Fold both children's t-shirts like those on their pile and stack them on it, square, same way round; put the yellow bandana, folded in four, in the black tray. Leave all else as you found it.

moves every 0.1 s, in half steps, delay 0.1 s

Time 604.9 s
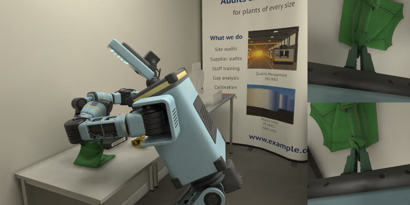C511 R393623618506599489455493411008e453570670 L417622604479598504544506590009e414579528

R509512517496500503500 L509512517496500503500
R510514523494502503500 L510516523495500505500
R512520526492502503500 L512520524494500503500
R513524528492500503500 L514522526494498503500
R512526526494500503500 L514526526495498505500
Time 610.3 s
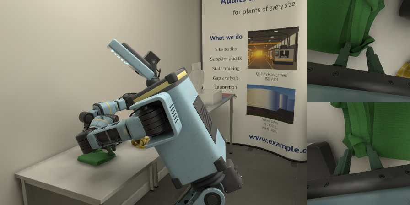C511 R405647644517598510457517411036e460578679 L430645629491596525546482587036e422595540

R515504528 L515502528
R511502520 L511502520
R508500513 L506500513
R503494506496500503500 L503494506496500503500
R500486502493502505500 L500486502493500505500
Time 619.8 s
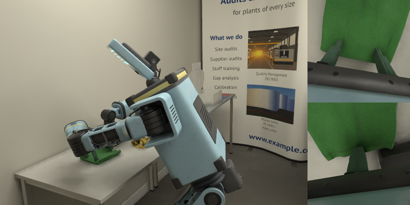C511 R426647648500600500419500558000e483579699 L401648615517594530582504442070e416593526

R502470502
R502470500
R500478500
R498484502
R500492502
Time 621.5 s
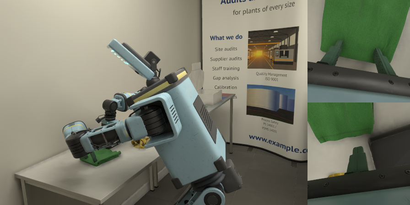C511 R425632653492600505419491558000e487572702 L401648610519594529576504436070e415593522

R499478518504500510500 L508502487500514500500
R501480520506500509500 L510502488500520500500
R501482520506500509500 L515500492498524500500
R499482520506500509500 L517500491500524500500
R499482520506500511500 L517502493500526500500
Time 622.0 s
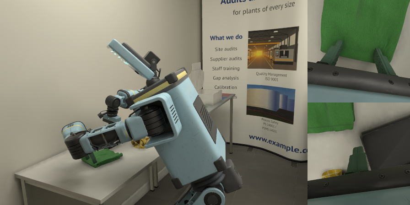C511 R425627658484598509420482558000e493570704 L404648607524594525565504424070e415593521

R502484522508500511500 L517502491500526500500
R504484522508500511500 L521500493500526500500e499492504
R504486524506500513500 L521500493500524500500
R502486524506500513500 L521500493500524500500
R504488526506500511500 L523502492500526500500
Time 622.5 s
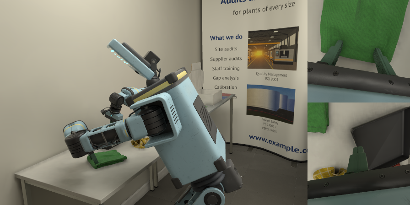C511 R426622664473595515423469556000e500569707 L409648605529594518545504411070e415592522

R504488524506500511500 L523502492500526500500
R504492522506500509500 L523500492500526500500
R503494518505500507500 L523500492500526500500
R502496514505500505500 L523500492500526500500
R504498510503500506500 L525502492500524498500
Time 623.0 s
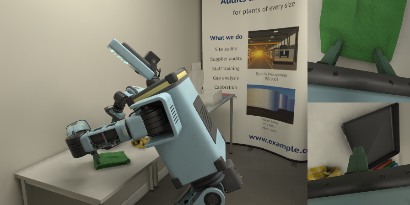C511 R427620670465591520426460554000e505568709 L415648603532594511522504403070e416592523

R503500506 L525502492500524498500
R500500502 L525500492500526500500
L525500494500524500500
L525500494500522500500
L527500494500522500500
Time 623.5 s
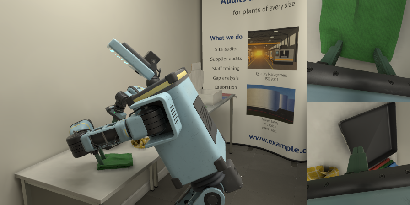C511 R427619671463591521427458554000e507569709 L422648601534594503500503400070e416593524

L530500495500522500500
L530502497500520500500e501496504
L530502497500520500500
L532500497500522500500
L532500497500522500500
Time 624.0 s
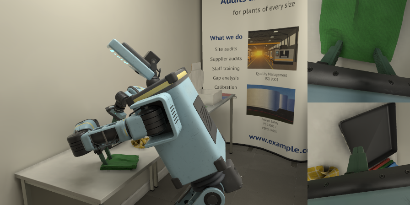C511 R427619671463591521427458554000e507569709 L430648600534594496480503402070e416592526

L532500495500522500500
L532500495500520498500
L531500493500520498500
L531502493500520500500
L531500493502516500500
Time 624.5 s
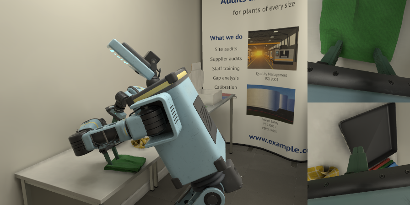C511 R427619671463591521427458554000e507569709 L438648599533594490461503408070e417593528

L529500491502510500500
L525500490500506500500
L523500490500506500500
L521500493
L519502493500504500500
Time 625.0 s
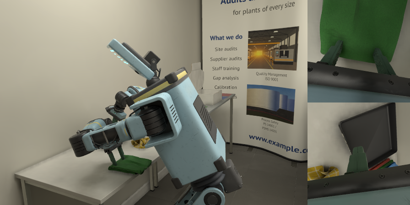C511 R427619671463591521427458554000e507569709 L445648596531594488453504412070e417594528

L515502493e498496502
L513500496500502500500
L512500496500502500500
L510500496
hold
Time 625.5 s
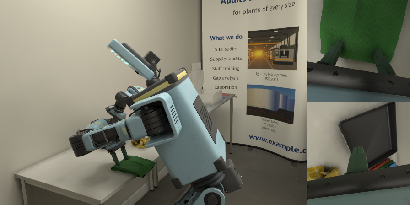C511 R427619671463591521427458554000e507569709 L449648595531594487451504413070e417594528

hold
hold
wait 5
L500486500
L498468500
L496454499500498502500
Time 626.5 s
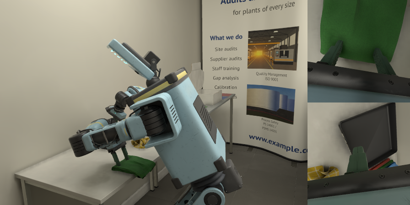C511 R427620671463591521427458554000e507569709 L450646595531594487451504413070e417592528

L493450495499492504500
L491452495500480510500
L489458494500472514500
L486462490501468516500
L484466488501466516500
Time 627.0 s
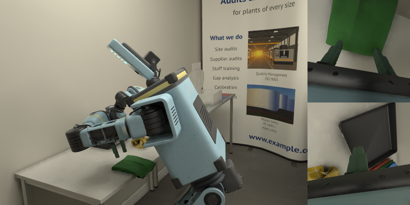C511 R427619671463591521427458554000e507569709 L447634594525596491465500406070e414585524

L484470486501466518500e488468476
L483474483501468518500
L479478481501468516500
L476482480503468516500
L476486478501468516500
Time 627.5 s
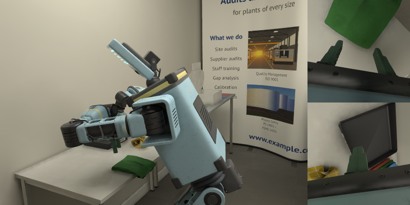C511 R427619671463591521427458554000e507569709 L443626589511599498496499400070e411579518

L478490477500470514500
L483496483500478512500
L488498486501486508500
L493500493501492504500
hold
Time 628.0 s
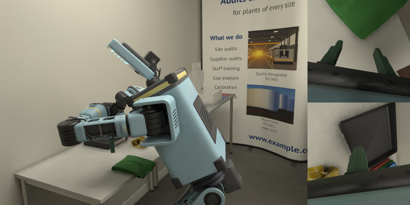C511 R427620671463591521427458554000e507569709 L438624584500600501517500402070e411576513

hold
hold
B497501498
B489503493
B477506487
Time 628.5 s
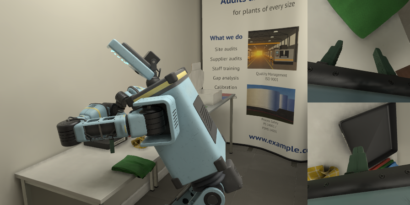C511 R429620671464591521427458554000e509569708 L439625585500600500517500401070e412576513

B465509480
B454513474
B446515469
B441517465
B439518463
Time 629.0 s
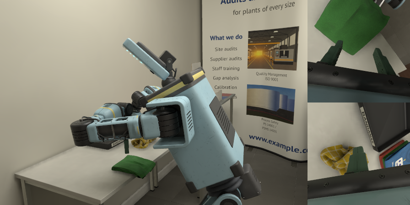C511 R463620667466591525433458561000e546569696 L464625579500600500507500400070e429576511

B438518463
B440517465
B445516468
L498500500 B452514472
B461511477
